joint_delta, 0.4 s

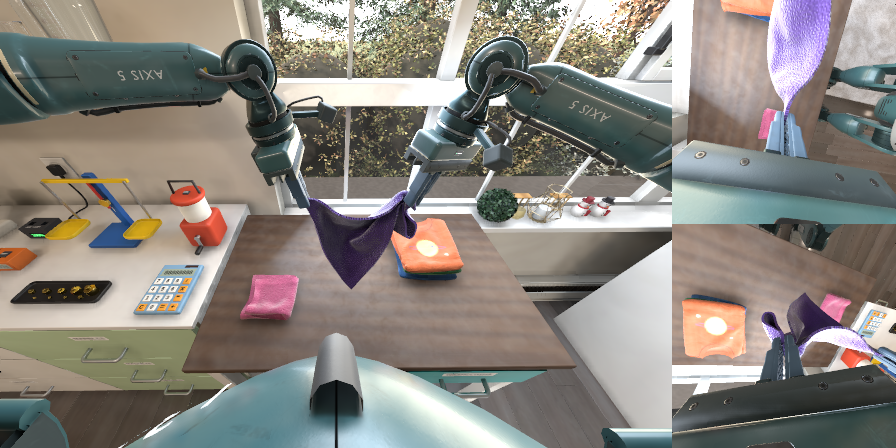R joints 95 45 -76 102 -76 93 -149, 452 -146 1125, 0 26 -97, -47 85 22, 5. L joints 115 31 -104 97 -62 75 -28, 452 62 1121, -1 -24 -97, -100 0 1, 3. Torso joints 444. Base. Head 0 43. Camera 112 0 1377, 73 0 -68, 0 -100 0

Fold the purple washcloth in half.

R464516497507498454552499 L515479510487503510513498 B500500500
